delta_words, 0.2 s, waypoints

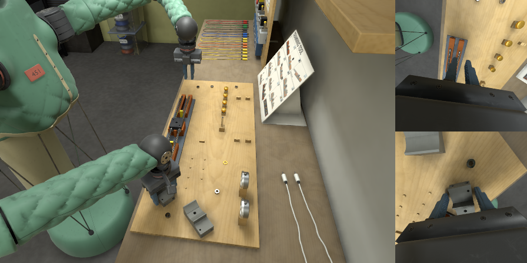R -125 686 457, 0 100 0, -75 0 -67, 61. L -53 556 986, 0 100 0, 99 0 -14, 18. Base. Camera 720, -2 67 74, 100 3 0

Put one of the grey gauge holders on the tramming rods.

R down 2 tipaway 0 L right 0 tipaway 0 open 1 B500500500
